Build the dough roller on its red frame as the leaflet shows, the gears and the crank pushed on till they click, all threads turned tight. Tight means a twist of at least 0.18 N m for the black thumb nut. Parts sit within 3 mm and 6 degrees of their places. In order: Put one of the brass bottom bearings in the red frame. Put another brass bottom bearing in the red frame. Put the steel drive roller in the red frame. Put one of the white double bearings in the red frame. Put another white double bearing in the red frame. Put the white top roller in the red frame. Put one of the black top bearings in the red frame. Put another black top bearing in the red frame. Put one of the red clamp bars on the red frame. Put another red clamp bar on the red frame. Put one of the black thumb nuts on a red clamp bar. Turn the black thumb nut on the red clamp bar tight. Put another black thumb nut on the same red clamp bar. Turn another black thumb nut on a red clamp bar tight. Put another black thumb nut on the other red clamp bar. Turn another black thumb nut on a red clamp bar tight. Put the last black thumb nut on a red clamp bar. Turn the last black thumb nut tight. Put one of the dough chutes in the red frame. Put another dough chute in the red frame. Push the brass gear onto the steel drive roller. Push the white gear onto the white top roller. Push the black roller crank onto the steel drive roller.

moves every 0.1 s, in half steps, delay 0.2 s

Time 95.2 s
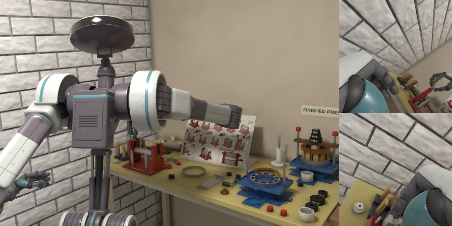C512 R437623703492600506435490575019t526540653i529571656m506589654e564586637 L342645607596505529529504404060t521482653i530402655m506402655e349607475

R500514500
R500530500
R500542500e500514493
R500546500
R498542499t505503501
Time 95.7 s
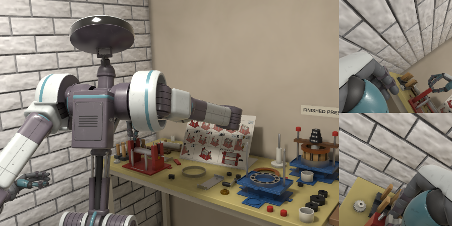C512 R437628703492600506435490575019t524541653i529571656m506589654e564588636 L342645607596505529529504404060t521482653i530402655m506402654e349607475

R498530499t508504501
R499516497t511506500
Rt512511498
R499506494t513515496
Rt512519493
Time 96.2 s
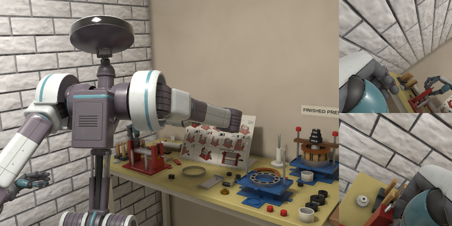C512 R437633704492599506435490575021t526538655i529569656m506589654e564591634 L342645607596505529529504404060t521482653i530402655m506402655e349607475

Rt512517493
Rt511516493
R500500500500500500500t510518493
Rt509521492
R498498499t508524492
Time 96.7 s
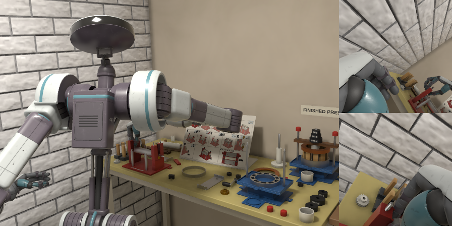C512 R437634704492599506434490575020t527539654i529570656m506589654e564591634 L342645607596505529529504404060t521482653i530402655m506402654e349607475

Rt507526492
Rt505528491
Rt509514495i500508501
Rt509509495i500511501
Rt509504495i499511500
Rt508497496i499507500
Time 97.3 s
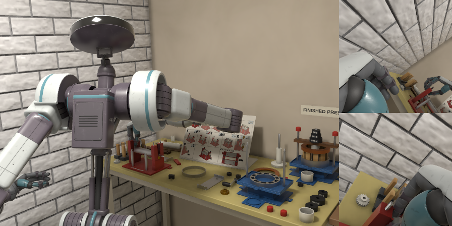C512 R438634704493600506434490575020t528542653i529577657m506589654e564591634 L343645607596505529529504404060t521482653i530402655m506402654e349607475

Rt507491498i500499500
Rt506488501i501495500
Rt502490504i501494500
Rt492494504
Rt485498502i500500499
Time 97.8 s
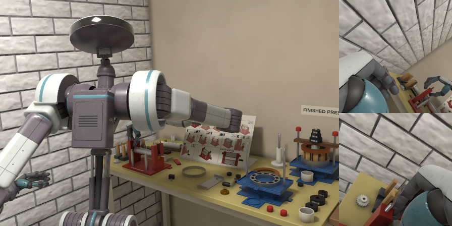C512 R436633704492599506434490575034t535529652i529578657m506589654e564591634 L342645607596505529529504404060t521482653i530402655m506402654e349607475

Rt484501500i500503499
hold
Rt495501499i501502499
Rt498501500
R500494500
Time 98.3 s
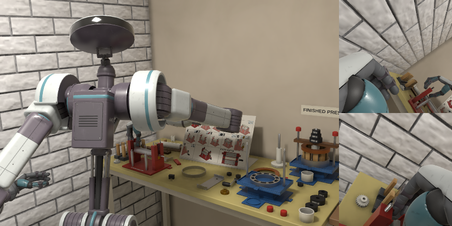C512 R437633704492599506435490575036t517527654i529580656m506589654e564591634 L342645607596505529529504404060t521482653i530402655m506402654e349607475

R500476500
R500452500i500501500
R500432500
R500428500
R498440499e500464514
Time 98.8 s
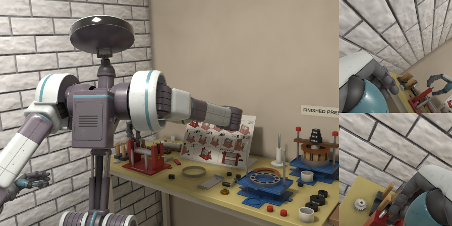C512 R437624704492599507435490575036t516528654i530581655m506589654e564587636 L342645607596505529529504404060t521482653i530402655m506402654e349607475

R500460500
R500480500
hold
hold
Rt498493499i500504499m500497500 L500500500
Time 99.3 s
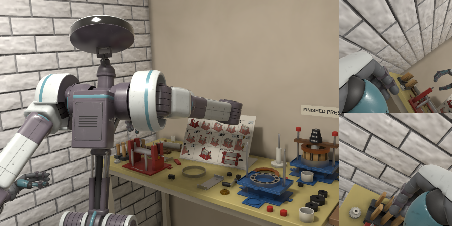C512 R437614704492599506435490575036t516528654i530581655m506589654e564581638 L342645607596505529529504404060t521482653i530402655m506402654e349607475

Rt508495500i500509500m499487501
Rt511498500m500478491
Rt511501500m501479490
Rm502480488
Rt502501500m501482487
Rm500483486
